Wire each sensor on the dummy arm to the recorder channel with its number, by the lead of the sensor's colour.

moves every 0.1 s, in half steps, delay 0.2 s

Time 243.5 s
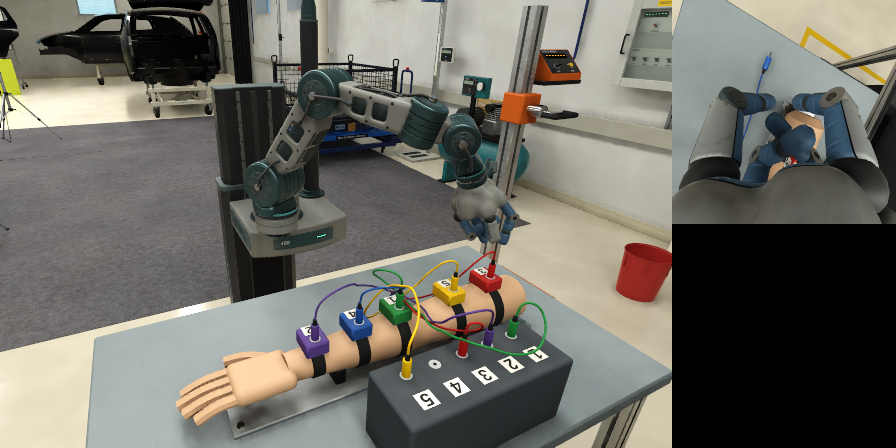C525 R586605453544589515507513401000t500472657i528500657m500484629r524500598e496528469

R518566537539526483500
R511560524530522485500
R507554515522516489500
R504542507515510493500
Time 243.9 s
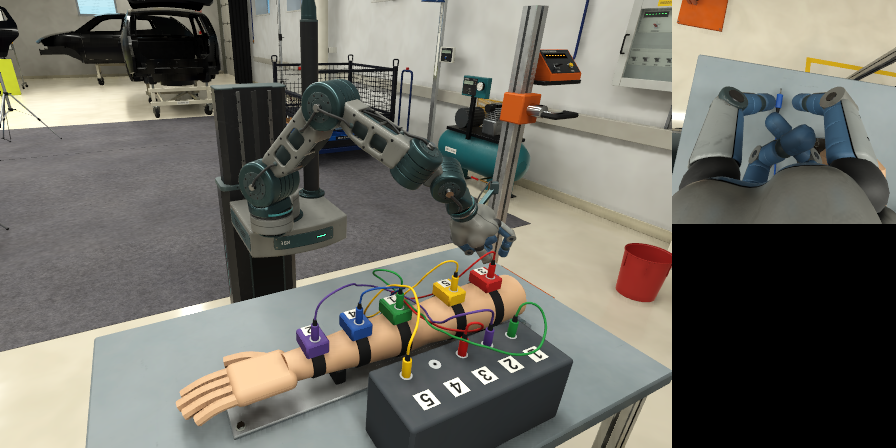C525 R592619463558576529490541409000t500472657i528500657m500484629r524500598e499534465

R502532502
R502518500504502499500
R502510502
R500504500
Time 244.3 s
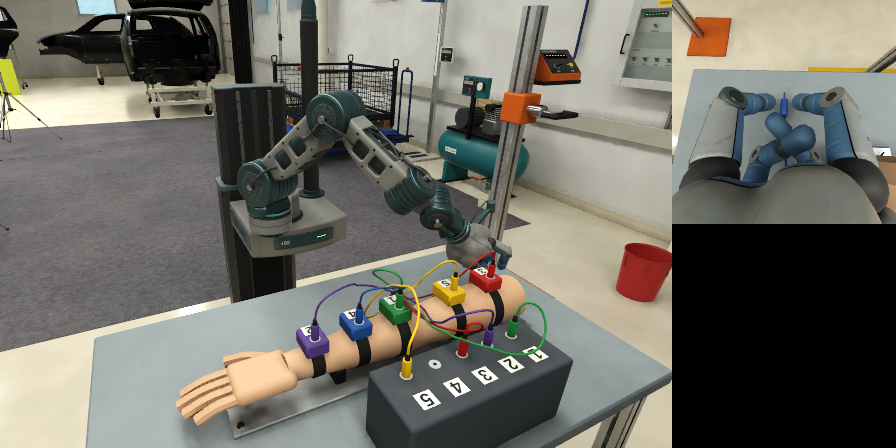C525 R593627464563571531487549414000t500472657i528500657m500484629r524500598e501538463

hold
hold
hold
hold
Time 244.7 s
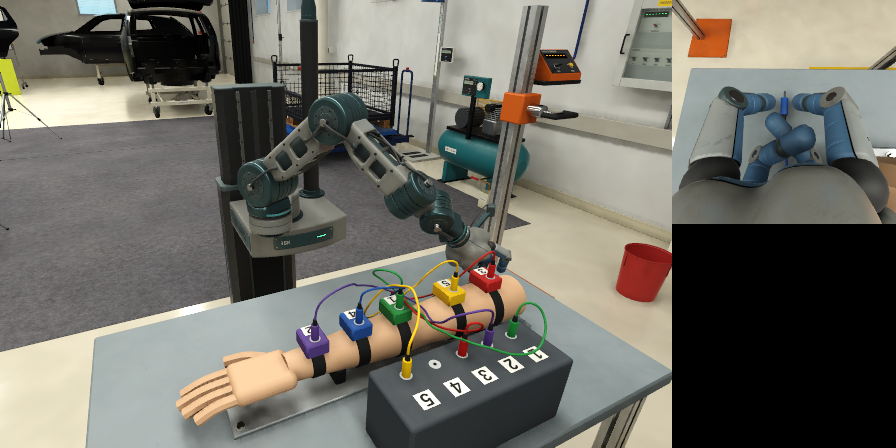C525 R593628464563571532487550415000t500472657i528500657m500484629r524500598e501538463

R504510501
R507522503500502500500
R509530502500504500500
R504530501
R502528502
R500522500
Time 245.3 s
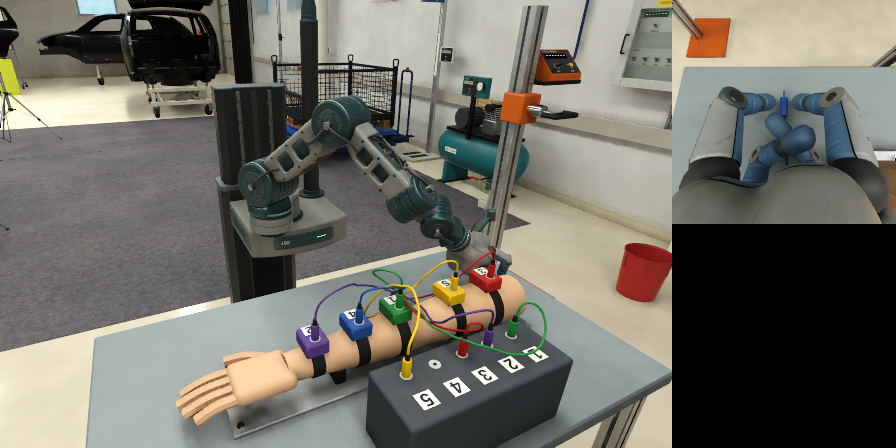C525 R594632465564571531485550415000t500472657i528500657m500484629r524500598e504541462

R500514500
R500508500
hold
Rm500498498
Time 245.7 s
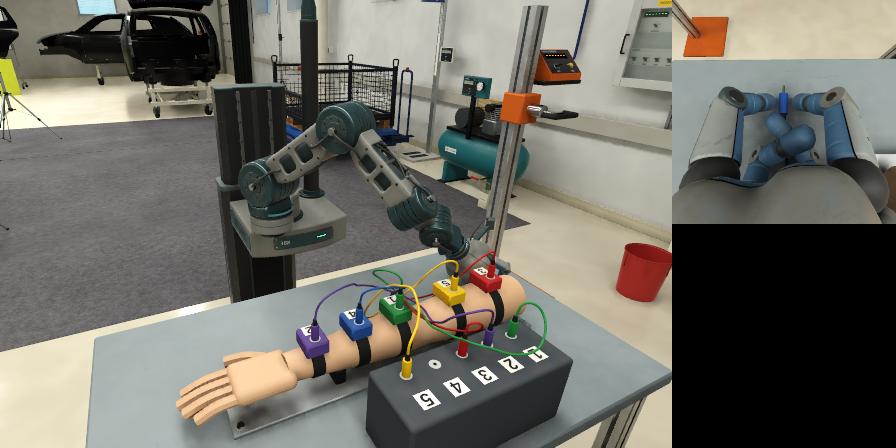C525 R594636465564571531485550415000t500472657i528500657m500484629r524500598e505542461

Rm500497497
Rm500496495
Rm500495494
Rt500512500i493500501m500497496
Rm500498497
Rt500511500i493500501m500499499
Rt500513498i492500499m500500499
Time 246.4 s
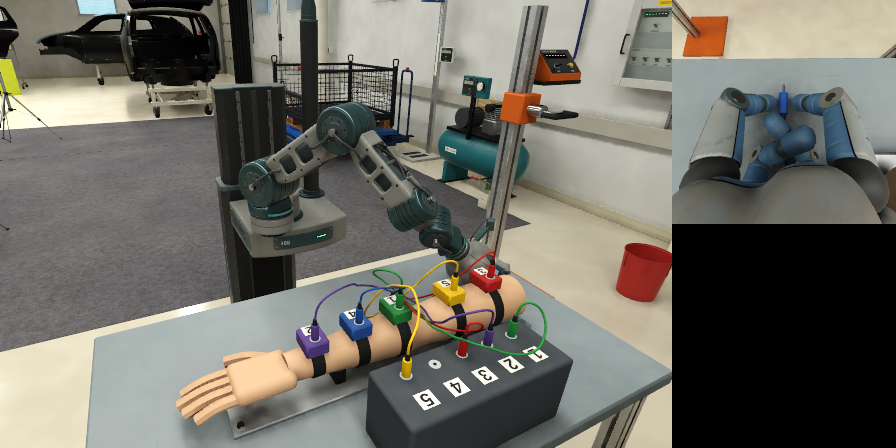C525 R594636465564571531485550415000t500478659i524500658m500483627r524500597e505542462

R499506496498502500500t500516496m500500499
Rt500519493i490500498
Rt500521490i489500497
Rt500521488i488500497m500498498
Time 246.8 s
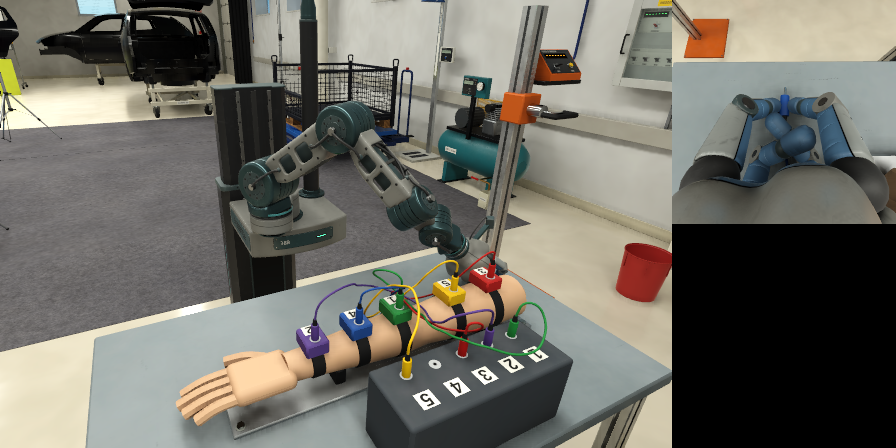C525 R594635466564570531486550415000t500483660i520500659m500484629r524500597e505542462

R499510494t500518488i486500494
Rt500515489i483500492
Rt500513490i484500492
Rt500514490
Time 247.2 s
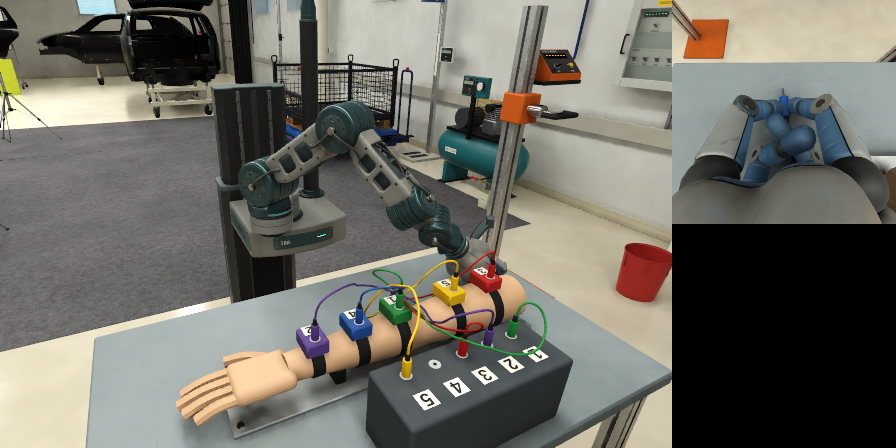C525 R595635465565570530486550415000t500484658i519500660m500485628r524500598e505542462

Ri484500492
Rt500515492
R498508498500500502500t500515494i483500492
Rt500515496
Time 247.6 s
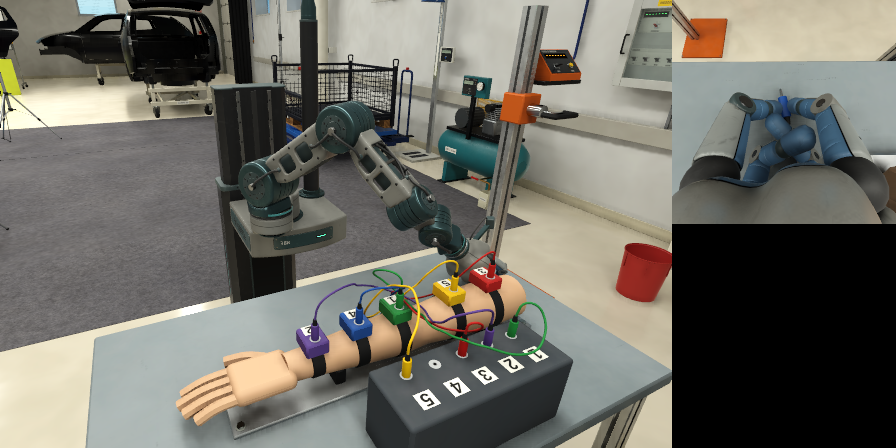C525 R595636465565570530485550415000t500484656i519500659m500484628r524500597e505542462

hold
hold
hold
R500506502
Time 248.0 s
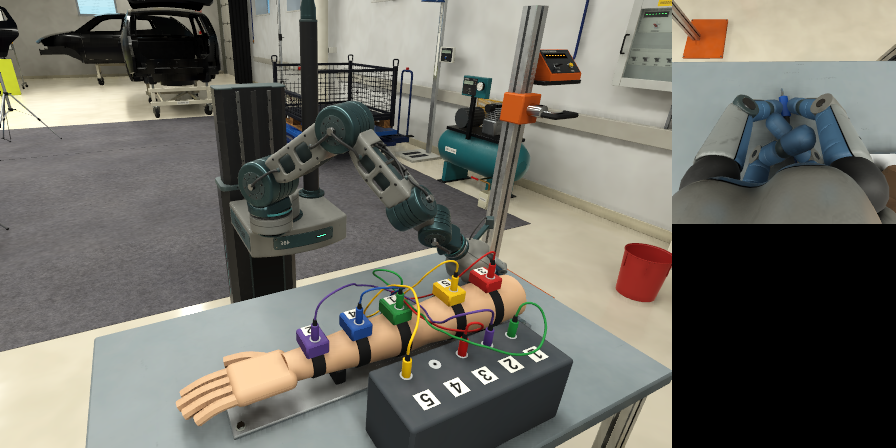C525 R594635465565570530486550415000t500484659i519500659m500485629r524500598e505542461

R502504502
R502502502
hold
hold
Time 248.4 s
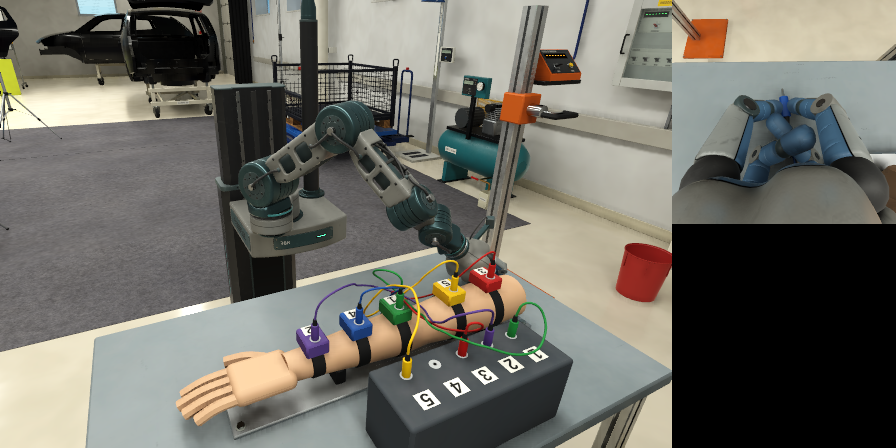C525 R595635465564570530485550415000t500485659i519500659m500485629r524500598e505542462

hold
R500498502
R500490502
R500478500
R498466498
R493452497498498500500
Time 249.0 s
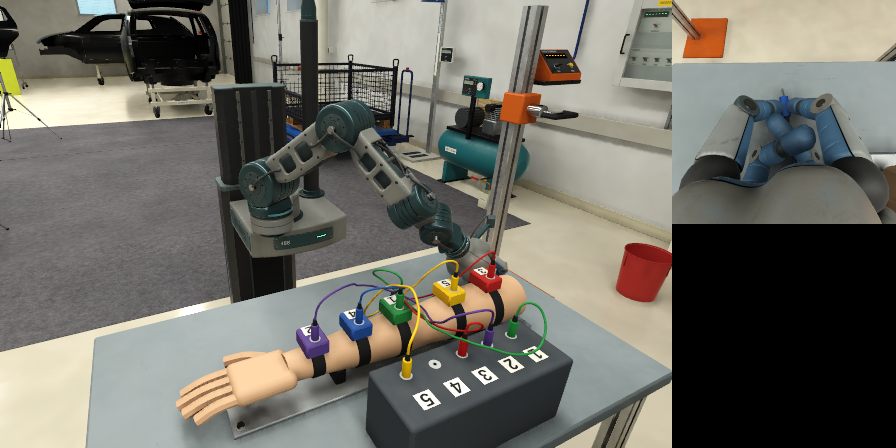C525 R595634465564571530485550415000t500485659i519500659m500485629r524500598e504541462

R489436496494496501500
R480418492486492503500
R468404486479486507500
R455396479471478508500
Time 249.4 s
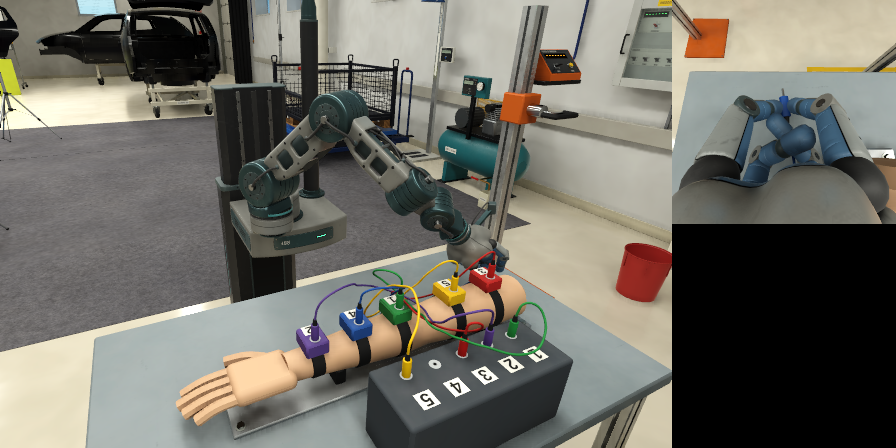C525 R593623464563572529486547413000t500485659i519500659m500485629r524500598e498533466

R445394471463474510500e433460529
R434398461457470509500e433464529
R425406455457470509500e436466528
R423416447457470511500e441472523
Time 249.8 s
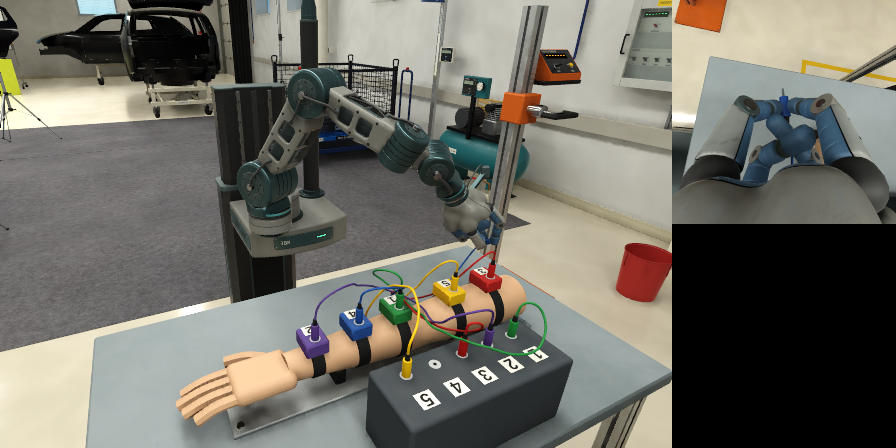C525 R583601459555581521499526403000t500485659i519500659m500485629r524500598e485524472

R422422441457470511500
R418428434457470511500
R419436425455470512500
R423444418455470512500
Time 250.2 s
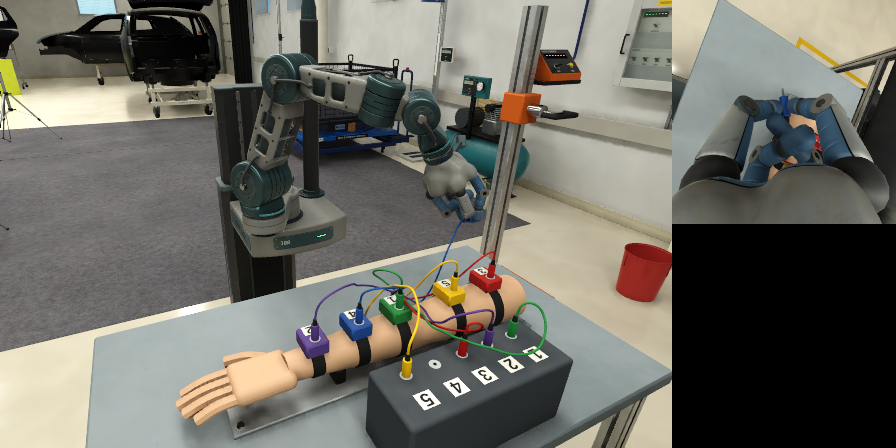C525 R566584448547588505519496402000t500485659i519500659m500485629r524500598e472519477

R426448412455470512500
R428456403453470512500
R433462398452468512500
R440470392452468512500
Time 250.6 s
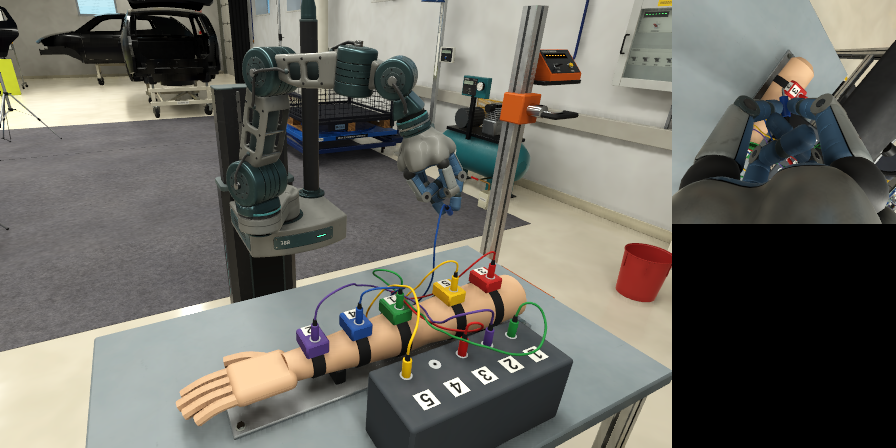C525 R550573430541590487541469414000t500485659i519500659m500485629r524500598e464516480

R449480386450468513500
R459490384450468513500
R467500384450468513500
R475512385449468511500
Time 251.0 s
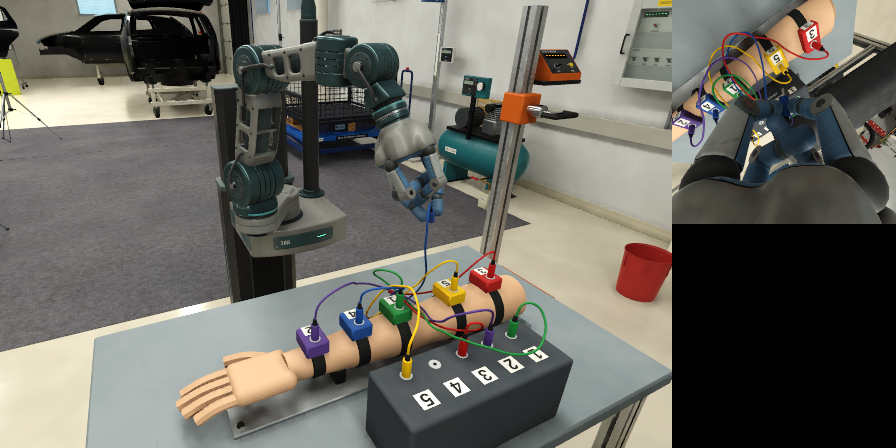C525 R538567408539585466562448441000t500485659i519500659m500485629r524500598e461516479

R484524385451468510500
R492542385461476508500
R503558389473484506500
R509570408486492503500
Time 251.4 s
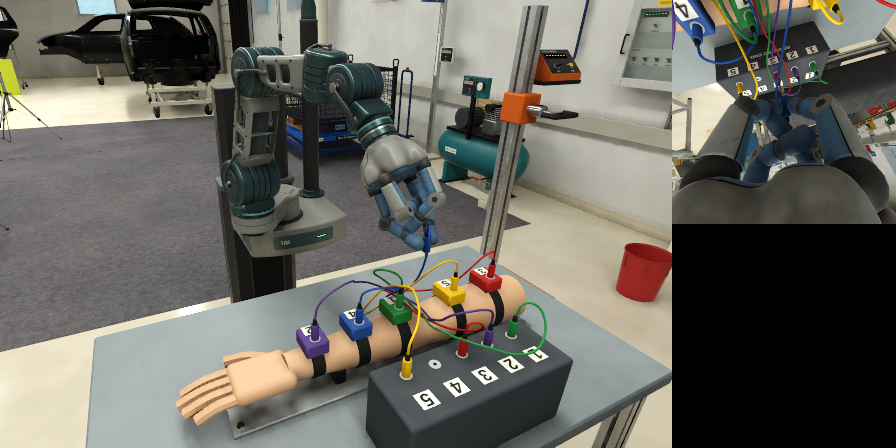C525 R534570384543574448576440476000t500485659i519500659m500485629r524500598e462519472

R510574430e522538442
R509568455
R506560470498500498500
R504544483
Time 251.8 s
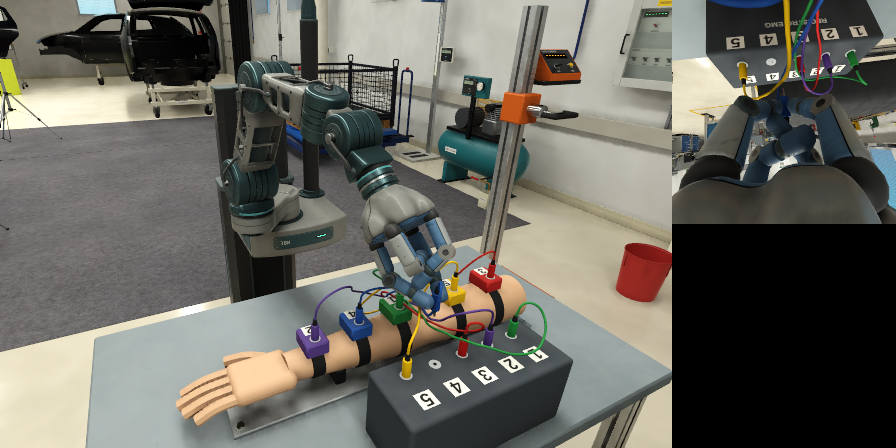C525 R535583367544571445578440485000t500485659i519500659m500485629r524500598e467526460

R502532491
R501518496
R502512498
hold
